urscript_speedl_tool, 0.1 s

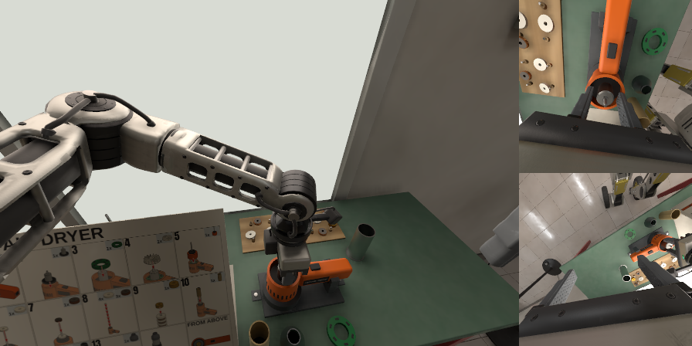R 295 188 108, 0 100 0, -99 0 16, 110. L 54 425 230, 0 100 0, 8 0 -100, 42. Base. Head 9 37. Camera 1359, 0 61 80, 100 0 0

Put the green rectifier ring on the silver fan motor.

speedl(in_tool([-0.008, 0.042, 0.046, 0.00, 0.00, 0.04]), a=5) # right
rq_move(0) # right
speedl(in_tool([0.000, 0.000, -0.084, 0.00, 0.00, 0.00]), a=5) # left
rq_move(157) # left
set_base([0.000, 0.000, 0.00])
set_head([0.00, 0.00])
